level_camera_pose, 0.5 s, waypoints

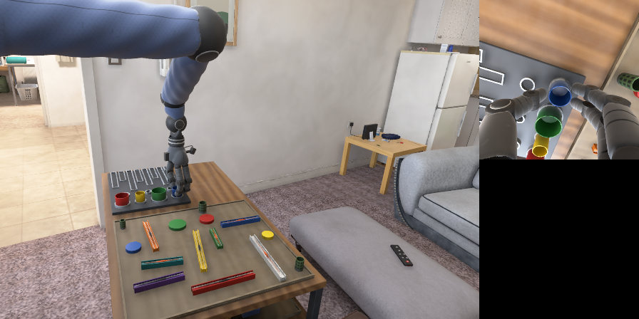R -220 558 1128, -1 100 -2, 62 -1 -78, 43, tips 0 -34 177, 15 32 178, -15 33 179. Base. Camera 616, 2 35 94, 100 -5 0
R445640532499600498562499422043t500500500i500500500m500500500 B500500500

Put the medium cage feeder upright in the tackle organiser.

R457631521499600500562500422032t500506500i500495500m500494499
